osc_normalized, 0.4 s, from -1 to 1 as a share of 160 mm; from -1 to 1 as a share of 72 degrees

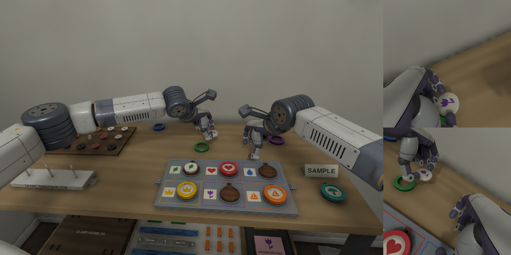R 633 -231 48, -7 24 -97, 96 28 1, 36, tips 15 11 112, 15 81 113, 7 44 74, -10 41 64, -21 39 59. L 709 -105 48, 3 -40 -92, -100 -6 0, 22, tips 17 -21 106, 17 -72 108, 6 -44 68, -9 -41 61, -21 -40 55. Base. Camera 80 -226 458, 82 26 -51, 26 -96 -7

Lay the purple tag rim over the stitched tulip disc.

[0.292, -0.218, 0.001, 0.004, 0.000, -0.168, 0.24, 0.000, 0.000, 0.000, 0.000, 0.000, 0.000, 0.000, 0.000, 0.000, 0.000, -0.003, 0.006, 0.000, 0.000, 0.000, -0.498, -0.186, -0.001, -0.001, -0.002, -0.305, 0.86, 0.001, -0.008, -0.001, 0.005, 0.014, -0.008, 0.000, 0.000, -0.006, -0.006, -0.008, -0.007, -0.003, -0.003, -0.006, 0.000, 0.000, 0.000]
